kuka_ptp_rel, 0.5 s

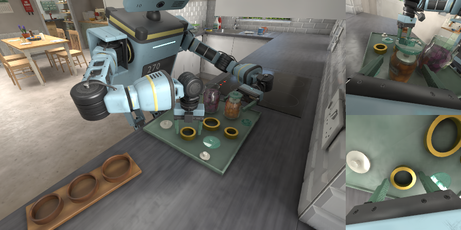R joints 97 48 -82 111 -98 91 -62, 456 -224 939, -1 1 -100, 83 55 0, 80. L joints 80 22 -59 58 -49 82 -87, 543 36 976, -33 -90 -27, -94 34 1, 102. Torso joints 456. Base. Camera 742 -659 1381, -53 63 -57, 78 63 -2

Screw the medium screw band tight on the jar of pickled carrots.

R: PTP_REL {A1 -0.15, A2 0.04, A3 -0.06, A4 0.07, A5 -0.14, A6 -0.13, A7 0.04}
L: PTP_REL {A1 -0.89, A2 -0.92, A3 -0.42, A4 1.62, A5 -0.77, A6 -2.23, A7 0.71}
